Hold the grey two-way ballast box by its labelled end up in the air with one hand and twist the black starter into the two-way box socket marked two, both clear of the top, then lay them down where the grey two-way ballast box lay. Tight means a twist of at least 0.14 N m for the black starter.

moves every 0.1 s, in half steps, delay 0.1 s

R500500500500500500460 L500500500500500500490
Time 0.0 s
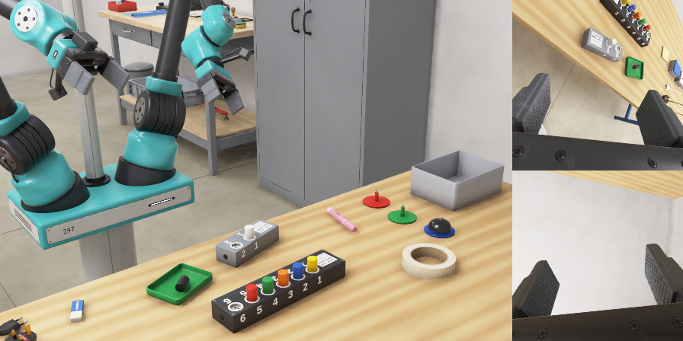C522 R424576545573551454543518588094 L475618643536562430451449429094

R502506499507506497460 L504498490498504496500
R506516500519514494460 L512496473498512490500
R510530498536524487460 L517496458496520486500
R514544496553538482464 L518496451497524484500
R516552496562546478500 L519496447497526484500
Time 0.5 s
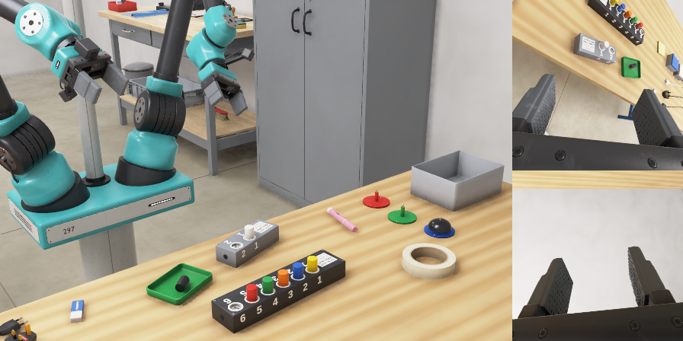C522 R426581544570555455556497583057 L477617637532558426439452436084

R520556496564552477500 L516498445497528484500
R518554497561554481500 L513500449497526484500
R519556499561556481500 L513502449499528483500
R516554497559556480500 L510504452500528485500
R518556497559560480500 L510508452501528487500
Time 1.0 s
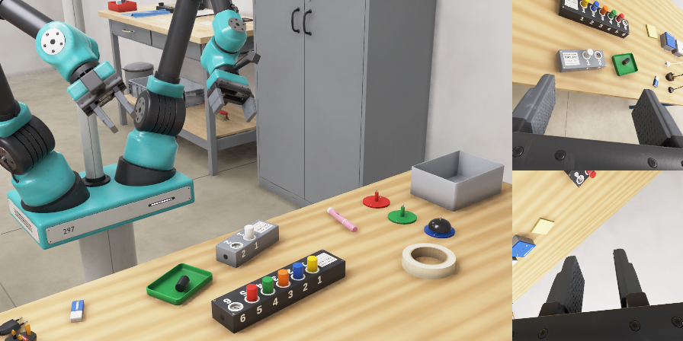C522 R431596544561568458580447529035 L481617622520553418418463456084

R518556497558562482500 L508510453503530486500
R518554497556562483500 L507514454503530486500
R518552497553564482500 L505516456503528488500
R518554497550566485500 L506518458506528489500
R516554497548568486500 L503520462508530488500
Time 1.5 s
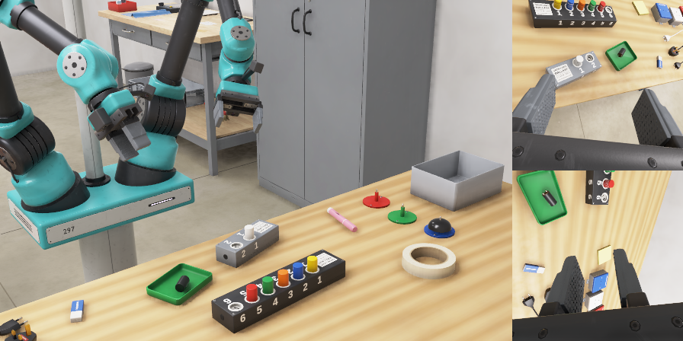C522 R436611542550579464563438452035 L483621609503554416405475480084

R518554497547568487500 L504526464508530488500
R516554497545570489500 L503528466508528488500
R516554497544572490500 L504528468508528488500
R518554497542572491500 L505530470510530487500
R518554497540574492500 L508534473512528488500
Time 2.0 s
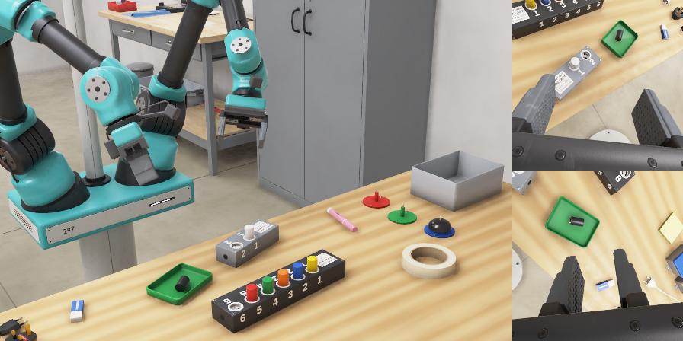C522 R441626542538588472506467406035 L484629600486561422401487507084

R516552497536574493500 L509536475512526488500
R516552497534574494500 L510538476514528487500
R517552499533576497500 L510538478514528487500
R516552497532576498500 L511538480514526487500
R518554497530578498500 L515540483516524487500
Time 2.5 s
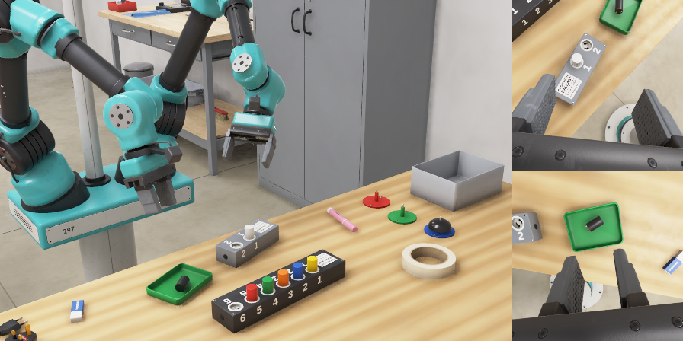C522 R445641541525595480439500421035 L487639593475573436405496532084

R516554497529580501500 L515542483519526488500
R517552499525578502500 L517540484519524488500
R518554497523580503500 L520542485520524485500
R516550497519574505500 L521542489518522486500
R514552498518572507500 L521544489516520487500
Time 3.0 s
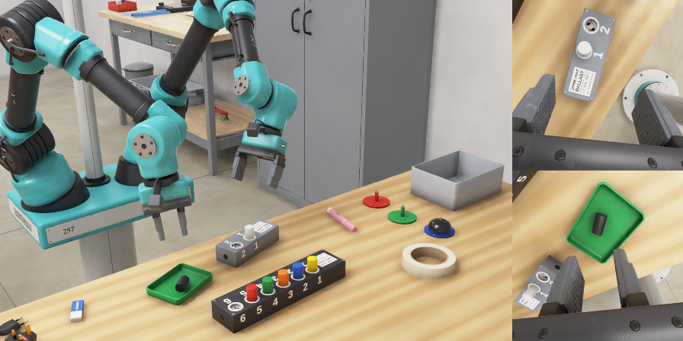C522 R450655540512599490402511486035 L491651589472586457415499553084

R511550500511554506500 L517542493513514490500
R506546500505530502500 L509540496508508494500
R502536499503514501500 L504534498503504497500
R500522500 L500520500
R500510500 L500510500
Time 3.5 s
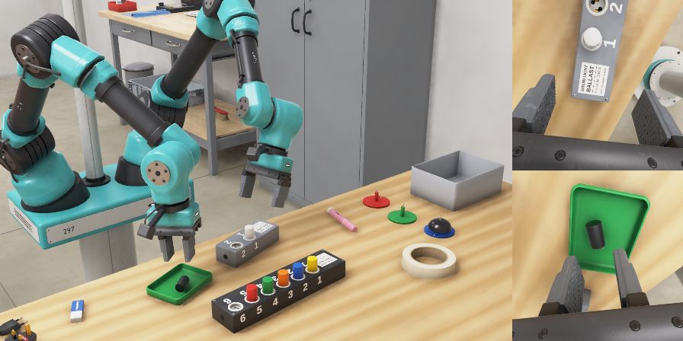C522 R452667540506600495403507522035 L494661588474591467421500561084

hold
hold
R500502500500500500493 L500500500
R500508496 L499506498
R500514489 L499512498
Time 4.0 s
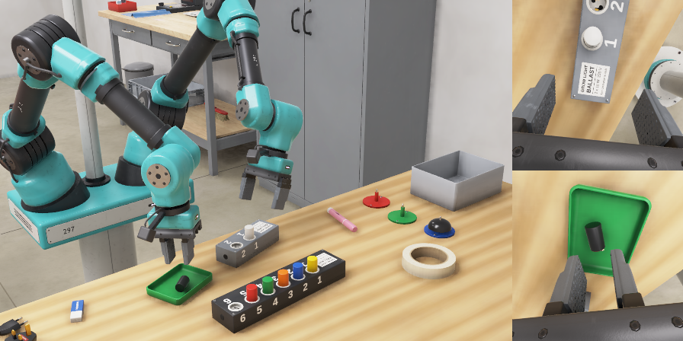C522 R452668540506600495403507522028 L495662588474591467421500561084

R499524483 L498518496
R499532483 L498524496
R500534489 L498528494
R500534496 L500532494
R502532499 L497542493
